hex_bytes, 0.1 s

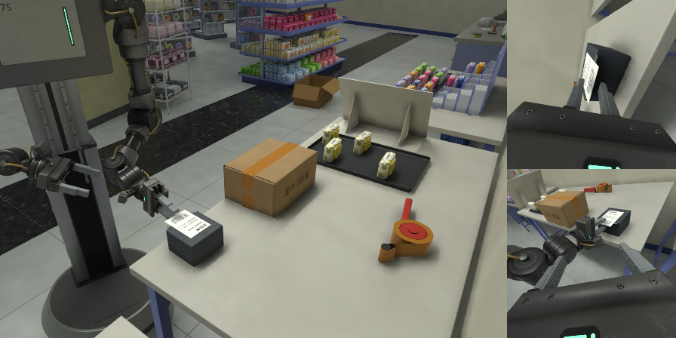R -472 541 871, 92 38 8, 9 0 -100, 99. L -234 636 845, 76 20 -62, -16 98 13, 28. Base. Camera 1494, 0 49 87, 100 0 0

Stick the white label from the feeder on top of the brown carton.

8008008008008008001A27F97F78237F67FD7F9FFF800800800
